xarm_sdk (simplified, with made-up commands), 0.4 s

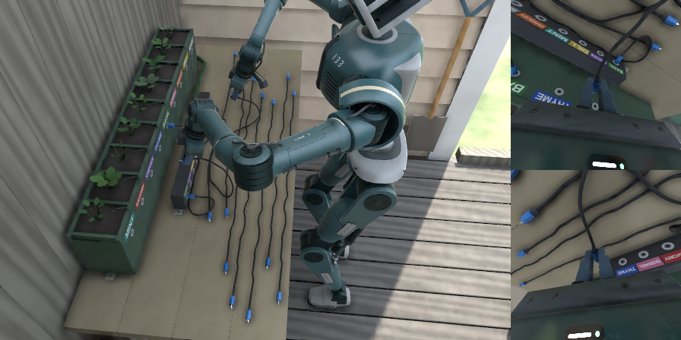R 446 -227 886, 29 -9 -95, 27 96 -1, 11. L 531 173 971, 32 0 -95, -27 96 -9, 12. Base. Camera 214 1028 1961, 8 -64 -76, -99 -12 -1
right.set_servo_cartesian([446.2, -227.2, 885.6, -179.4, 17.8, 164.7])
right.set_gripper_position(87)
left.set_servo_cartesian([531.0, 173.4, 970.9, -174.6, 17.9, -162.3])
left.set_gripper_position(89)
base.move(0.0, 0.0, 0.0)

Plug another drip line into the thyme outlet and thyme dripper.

right.set_servo_cartesian([470.1, -193.4, 860.3, -179.1, 17.6, 179.4])
right.set_gripper_position(2)
left.set_servo_cartesian([563.5, 117.6, 957.6, -173.7, 18.2, -175.4])
left.set_gripper_position(0)
